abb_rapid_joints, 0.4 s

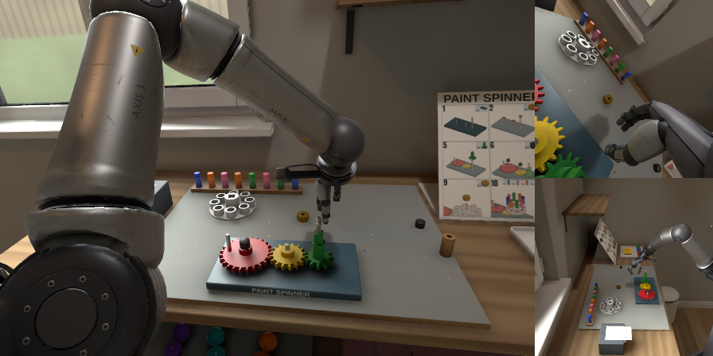R joints 141 9 -67 115 93 -49 -105, 340 -494 101, 0 1 -100, 92 -39 -1, 31, tips 12 18 105, 20 61 105, 6 61 105, -8 34 55. Torso joints 694. Base. Camera -146 -245 435, 87 -25 -43, -30 -95 -6
MoveAbsJ [140.9,9.2,-67.5,114.8,93.3,-49.3,-105.2], vmax, fine, tool0;
g_MoveTo 30.8;
Set_thumb [12.3,17.6,104.6];
Set_index [19.8,61.2,105.0];
Set_middle [5.7,60.9,105.1];
Set_ring [-8.2,33.8,55.2];
Set_torso [694.3];
Set_base [0.0,0.0,0.0];

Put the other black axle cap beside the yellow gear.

MoveAbsJ [133.3,26.6,-71.1,89.9,88.6,-49.9,-91.6], vmax, fine, tool0;
g_MoveTo 30.7;
Set_thumb [12.5,17.5,104.6];
Set_index [19.7,61.6,105.0];
Set_ring [-8.2,33.8,55.3];
